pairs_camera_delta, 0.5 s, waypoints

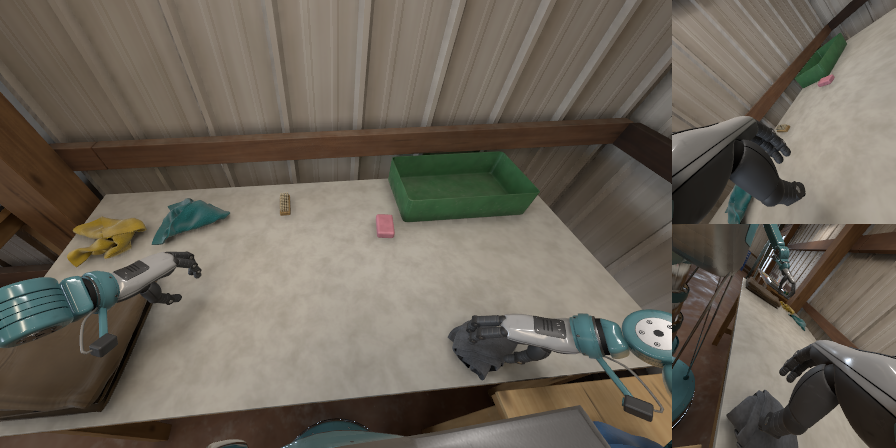R 305 242 509, -23 63 74, -87 -48 14, 60, tips 15 9 124, 21 84 125, 4 84 125. L -316 127 544, 12 48 87, -45 81 -38, 41, tips 15 -19 125, 21 -74 125, 4 -74 125. Base. Head -8 48. Camera 632, 0 -67 -74

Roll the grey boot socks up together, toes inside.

R: position x=+18 y=-25 z=+9 rotation rx=-2.9 ry=+18.5 rz=+1.3 thumb thumb_x=+0 thumb_y=+0 thumb_z=+0 index index_x=+0 index_y=+0 index_z=+0 middle middle_x=+0 middle_y=+0 middle_z=+0 | L: position x=+1 y=+0 z=+0 thumb thumb_x=+0 thumb_y=+0 thumb_z=+0 index index_x=+0 index_y=+0 index_z=+0 middle middle_x=+0 middle_y=+0 middle_z=+0 | head pan=-0.1 tilt=+0.0
